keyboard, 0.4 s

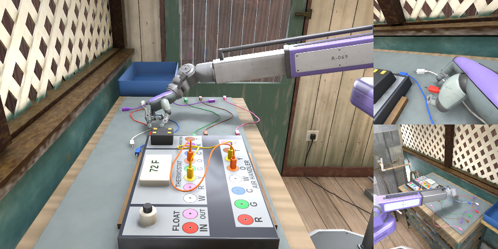R -106 417 949, -1 73 -68, -100 0 3, 9, tips 15 27 121, 15 68 123, 6 36 87, -8 31 78, -18 32 70. Base. Camera 467, 0 40 92, 100 0 0

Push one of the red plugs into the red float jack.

> a9 f18 s1 q1 x4 thumb 0 4 1 index 0 -2 0
